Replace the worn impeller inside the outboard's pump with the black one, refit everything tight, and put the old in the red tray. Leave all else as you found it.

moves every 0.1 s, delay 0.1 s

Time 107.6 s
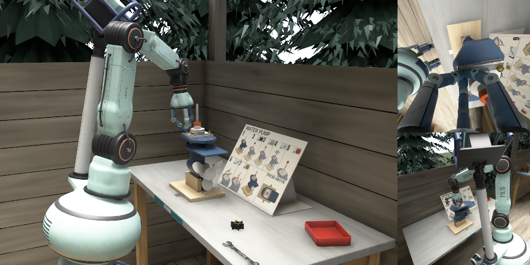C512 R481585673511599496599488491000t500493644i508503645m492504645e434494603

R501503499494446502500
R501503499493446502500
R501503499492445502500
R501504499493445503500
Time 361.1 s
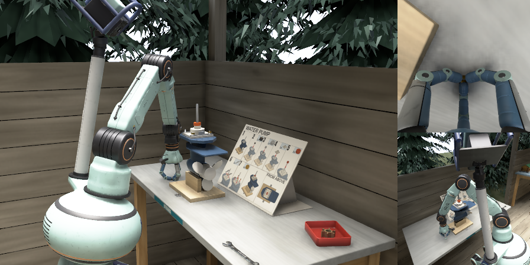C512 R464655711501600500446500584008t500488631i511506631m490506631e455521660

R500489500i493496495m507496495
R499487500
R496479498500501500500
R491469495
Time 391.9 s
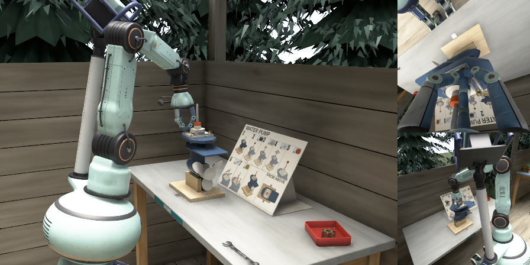C512 R481584673512599496572494569000t500493644i510501644m493503645e434494603

R501504501506558497500
R501504501506557497500
R501504501507557497500
R502504501507556497500
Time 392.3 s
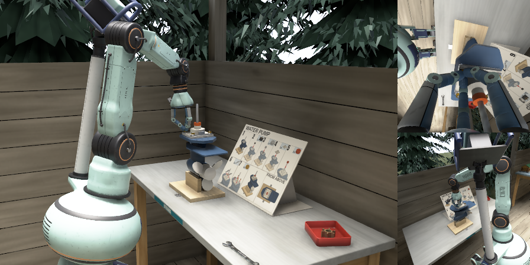C512 R481584673511599495599489502000t500493643i510501645m493503646e434494603

R502505501507556497500
R502505501507556497500
R502505501507557497500
R502505501506556497500
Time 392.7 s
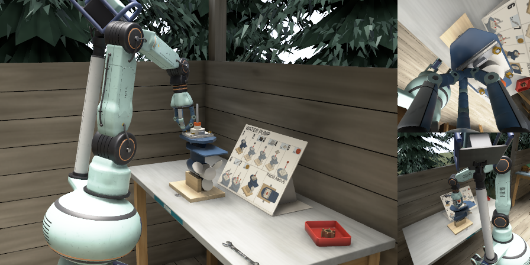C512 R481584673511599496567489426000t500493644i509502645m493503645e434494603

R502505501506556497500
R502505501506553497500
R502505501504533498500
hold
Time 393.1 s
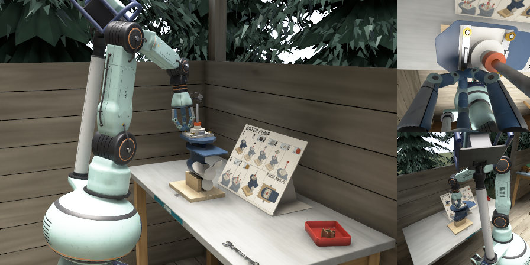C512 R481584673511599496492496400000t500493644i509502645m493503645e434494603

R503505500500503499500
hold
hold
R503503500
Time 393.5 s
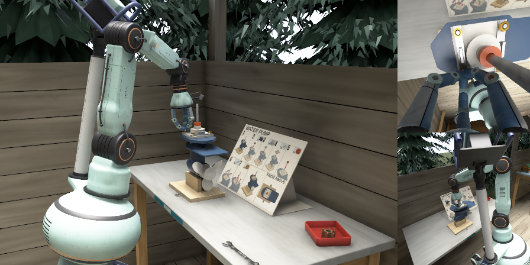C512 R481584673511599495481498402000t500493644i509502645m493503645e434494603

R502502500499497499500t500501499i493499496m507497496
R501499501495478497500t500494501i500503499m499502499
R500497501491458495500t500490503i506506502m493505501
R500498501490449497500t500489503i509506503m492506501
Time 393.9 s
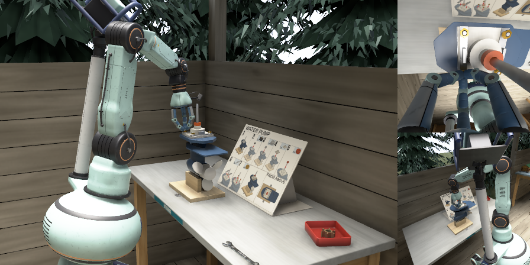C512 R481584673515599493504493400003t500490644i508504644m491504645e435494603

R500499500490446501500t500494502i507504503
R500500500489446504500i503502501m497502501
R500500500489445504500
R500500500489446504500
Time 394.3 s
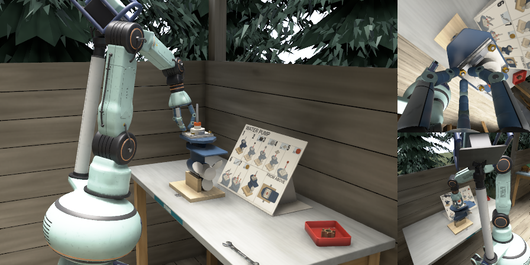C512 R481583673520598493575480437020t500482647i515509647m485509647e435494602

R500500500489446505500
R500500500489446505500
R500500500489446504500
R500500500489445504500
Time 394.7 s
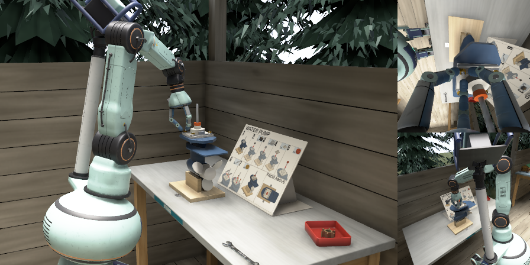C512 R481583673519598493597482516020t500482647i516509647m485509647e435494602

R500500500489445505500
R500500500489444505500
R500500500489445504500
R500500500489445504500
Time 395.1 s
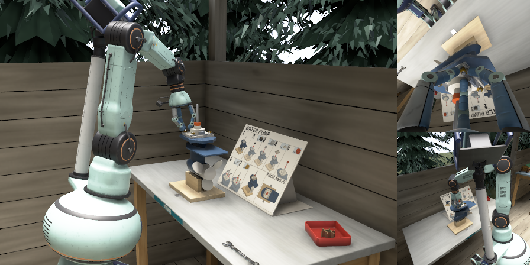C512 R481583673519598493553495584020t500482647i516509647m485509647e434494602

R500500500489445504500
R500500500489445504500
R500500500488445504500
R500500500488445504500
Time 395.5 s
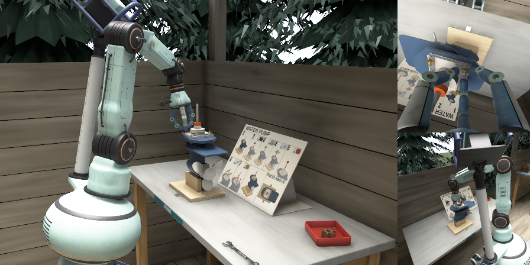C512 R481583673519598493474512596020t500482647i516509647m485509647e434494602

R500500500489445504500
R500500500489446504500
R500500500489446504500
R500501500489445505500
